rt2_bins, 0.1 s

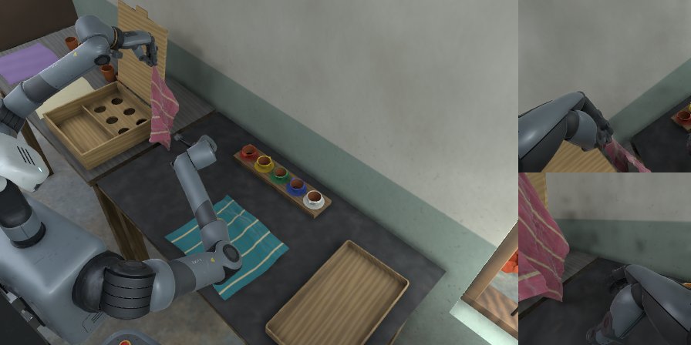R 670 92 893, -1 62 -79, 100 0 -1, 73, tips 17 2 123, 28 91 125, 6 92 125, -17 91 121. L 699 235 1197, 29 -7 -95, -92 24 -30, 0, tips 14 -40 124, 23 -47 124, 6 -48 125, -13 -47 121. Base. Camera -137 -661 1945, 59 35 -73, 52 -86 0

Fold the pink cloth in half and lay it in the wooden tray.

0 133 139 123 134 127 128 62 128 128 128 128 128 128 128 128 128 128 128 128 128 128 128 128 128 128 255 128 128 128 128 128 128 128 128 128 128 128 128 128 128 128
